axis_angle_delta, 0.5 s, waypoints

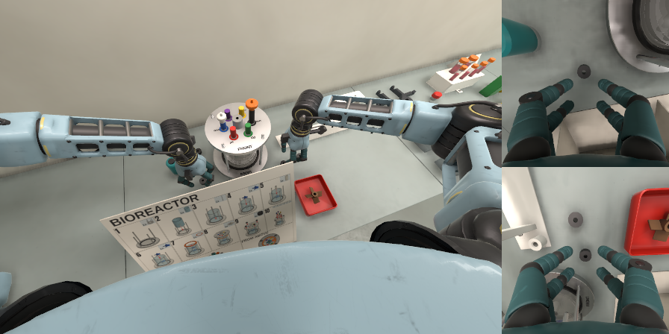R 445 -215 76, 0 0 -100, -100 -7 0, 34, tips 19 -25 131, 19 25 131, -19 25 131, -19 -25 131. L 402 116 74, -1 0 -100, -10 -100 0, 34, tips 19 25 131, 19 -25 131, -19 -25 131, -19 25 131. Base. Camera 119 -12 630, 47 -8 -88, -17 -99 0

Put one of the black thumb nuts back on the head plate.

right position: -0.1 0.0 -0.9; rotation: 0.10 -0.99 0.13 0.3; gripper: 3.4; index: 0.0 -0.1 -0.1; middle: 0.0 0.0 0.0; ring: 0.0 0.0 0.0
left position: 0.0 0.1 -0.8; rotation: -0.64 -0.65 -0.42 0.3; gripper: 3.4; thumb: 0.0 0.1 0.0; index: 0.0 0.0 0.0; middle: 0.0 -0.1 0.0; ring: 0.0 0.0 0.0
base: 0.0 0.0 0.0
